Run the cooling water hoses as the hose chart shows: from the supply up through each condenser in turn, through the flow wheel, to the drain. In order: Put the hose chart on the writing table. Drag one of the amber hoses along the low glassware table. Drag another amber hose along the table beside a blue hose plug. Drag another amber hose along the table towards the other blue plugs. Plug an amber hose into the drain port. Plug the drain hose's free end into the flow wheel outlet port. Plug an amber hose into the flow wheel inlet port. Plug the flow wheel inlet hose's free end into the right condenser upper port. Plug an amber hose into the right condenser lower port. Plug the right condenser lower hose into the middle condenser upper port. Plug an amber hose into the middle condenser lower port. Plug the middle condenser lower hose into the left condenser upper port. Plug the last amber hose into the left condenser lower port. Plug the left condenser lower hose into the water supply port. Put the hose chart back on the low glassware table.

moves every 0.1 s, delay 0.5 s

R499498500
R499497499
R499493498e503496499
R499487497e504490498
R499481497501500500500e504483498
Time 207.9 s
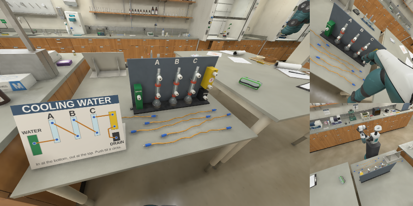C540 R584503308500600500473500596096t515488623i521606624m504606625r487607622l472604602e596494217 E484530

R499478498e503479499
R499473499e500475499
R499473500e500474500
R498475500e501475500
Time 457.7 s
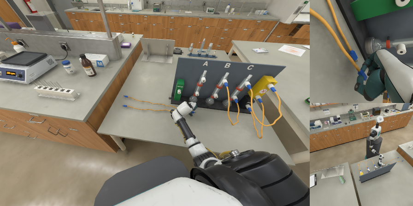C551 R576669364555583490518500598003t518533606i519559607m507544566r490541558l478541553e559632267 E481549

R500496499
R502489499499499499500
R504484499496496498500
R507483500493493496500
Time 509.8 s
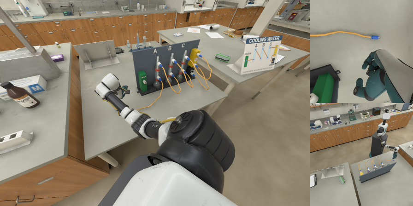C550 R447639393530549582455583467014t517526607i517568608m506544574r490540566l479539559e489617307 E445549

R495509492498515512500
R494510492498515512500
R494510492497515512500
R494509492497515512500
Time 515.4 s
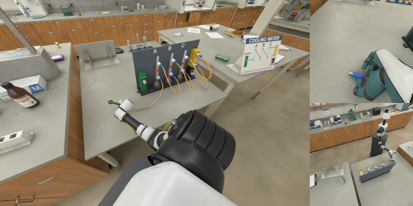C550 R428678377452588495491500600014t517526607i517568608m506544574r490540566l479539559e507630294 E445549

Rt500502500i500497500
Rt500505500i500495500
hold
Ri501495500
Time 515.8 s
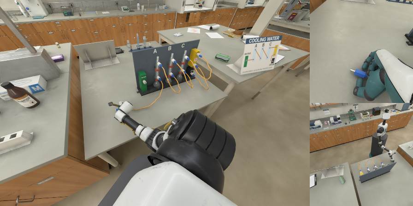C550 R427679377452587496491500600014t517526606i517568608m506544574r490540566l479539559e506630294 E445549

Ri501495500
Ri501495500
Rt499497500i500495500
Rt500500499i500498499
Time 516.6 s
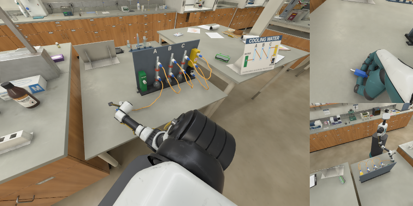C550 R427679377452587496491500600006t518530606i518560608m506544574r490540566l479539559e506630294 E445549

R500491499i503481488m500500497r500500497
R500483499t502518491i503483490m500500497l501501498
R500477499t502514494i503486493m500500497r500500497l500501498
R500476499t501509496i502490495m500500497l500500498
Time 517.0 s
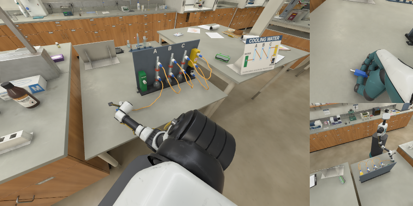C550 R427680377452588496491500600003t518532605i520558607m506544571r490540563l479539557e506630294 E445549

R501479499m500500497r500501497l500500498
R501486499m500500497r500501497l500501498
Rm500500497
hold
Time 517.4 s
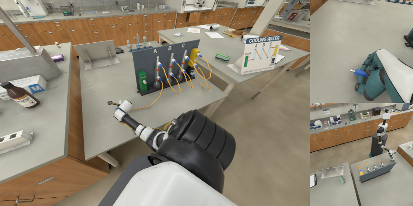C550 R427674376452587496491500600002t518534606i518558608m506544568r490540560l479540554e507630294 E445549

Rm500501499r500501499l500501499
hold
hold
Rr500502499
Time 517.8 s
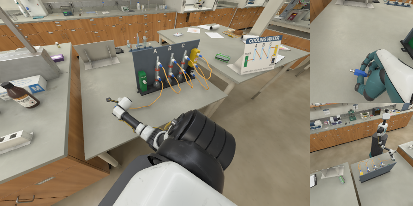C550 R427669377452587496491500600003t518533606i520559609m506544564r490541557l478541552e508630294 E445549

R501495500499500500500
R504488502498501500500
R509484506497504501500
R516485510494507503500
R523489515491510503500
R528492518489512504500
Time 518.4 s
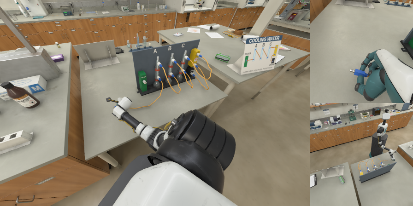C550 R427669377452587495491500600003t518533606i520559609m506545563r490543556l478542551e508630295 E445549

R530495519489513504500
R532496519489514504500
R531495519489514503500
R530493518489514503500
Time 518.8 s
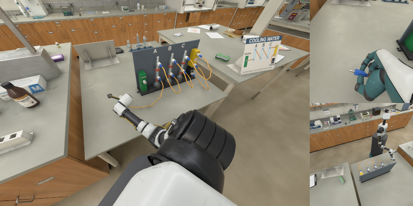C550 R432664380449586493498507600003t518533606i520559609m506545563r490543556l478542551e513628300 E445549

R530492518489515503500
R529492517490515504500
R529491516490514504500
R528490515490514503500
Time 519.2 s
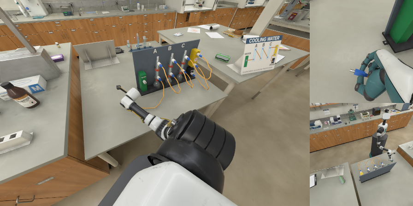C550 R444662388442581490516523596003t518533606i520559609m506545563r490543556l478542551e522625308 E445549

R527489513490515503500
R527489512489515502500t502509496
R527489511489514502500
R525488510490514502500i500489493
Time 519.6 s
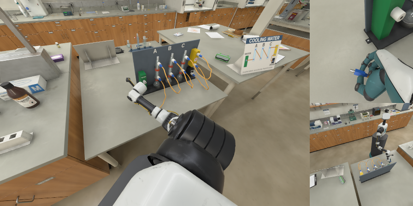C550 R456660396436576491534539585003t518533606i520559609m506545563r490543556l478542551e531619316 E445549

R525489509490515502500
R525488509490516502500
R523488509490515502500i502490494
R522488510491515502500
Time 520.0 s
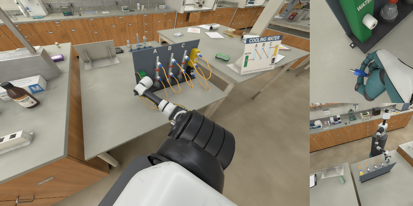C550 R468656402431572493549553569003t518533606i520559609m506545563r490543556l478542551e538612322 E445549

R519488512491514501500
R515489513492512501500
R509490514494509501500
R502494513496506500500
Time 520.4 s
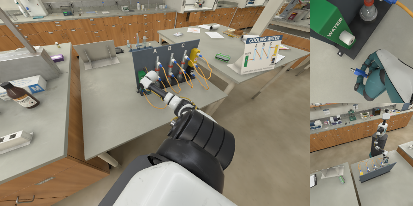C550 R478652407428569499560564549003t519533606i518559609m506545563r490543556l478542551e544605327 E445549

R497496509
Rt501510495i502489493
Rt501509496i502490494
hold
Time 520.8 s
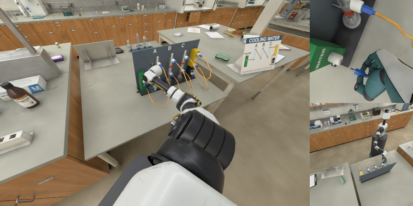C550 R485648413426568505566570528003t519533606i518559609m506545563r490543556l478542551e543600331 E445549

hold
hold
hold
R499498498
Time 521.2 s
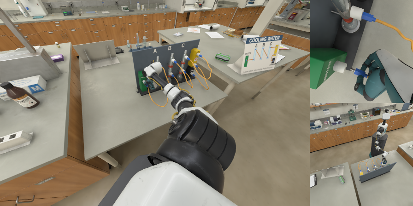C550 R485647416427568505567570524003t519533606i518559609m506545563r490543556l478542551e538601332 E445549

hold
hold
hold
hold
hold
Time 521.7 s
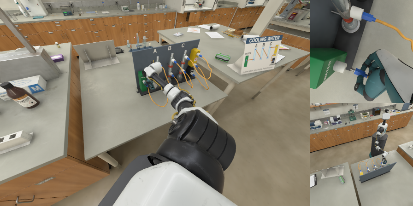C550 R485647416427568505567570524003t519533606i518559609m506545563r490543556l478542551e538601332 E445549

R500498500501498501500
R500498501503495502500
R501499501504493502500
R500499501503494502500
R499498502
R498497503501499500500
R498498503
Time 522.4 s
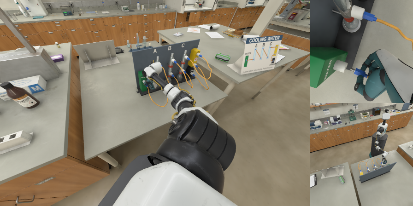C550 R485647417425567504565571529003t519533606i518559609m506545563r490543556l478542551e539600332 E445549

R497499503
R497498503
R498498503
R498497503
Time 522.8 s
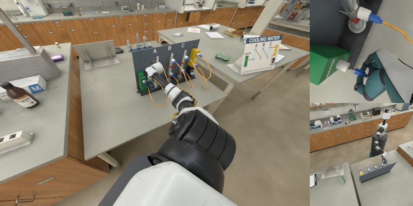C550 R484647418424566502562571533003t519533606i518559609m506545563r490543556l478542551e538600332 E445549

R496496504t501511495i503487492
R495496505t501513494i503485490
R495496505t502515493i504483489
Rt502516491i503482487
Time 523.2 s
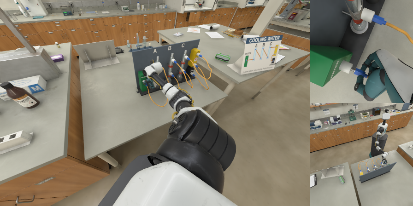C550 R483647420425566502563571533003t519533606i518559608m506545563r490543556l478542551e535600333 E445549

R496495502t503518490i504480486
Rt504519490
hold
hold
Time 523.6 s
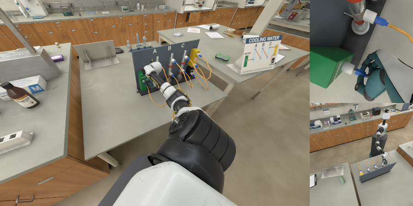C550 R482647421425566502563571533002t517534605i518558608m506545563r490543556l478542551e531600334 E445549

hold
hold
R496495503
R495494505
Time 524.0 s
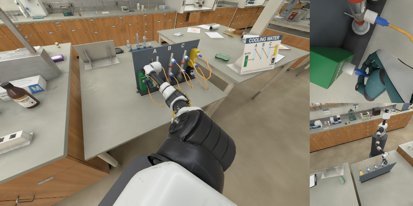C550 R482647421425566502563571532002t517535605i518558608m506545563r490543556l478542551e530600334 E445549

R493493506
R492494507
R492494507
R493494506
